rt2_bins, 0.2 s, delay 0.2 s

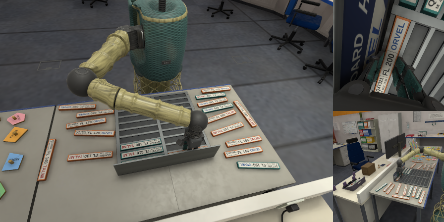R 777 -22 32, 6 -1 -100, -100 3 -6, 34. Base. Camera 1127 -271 817, -61 20 -77, 25 97 5

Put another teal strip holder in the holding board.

0 126 131 142 128 128 128 179 128 128 128
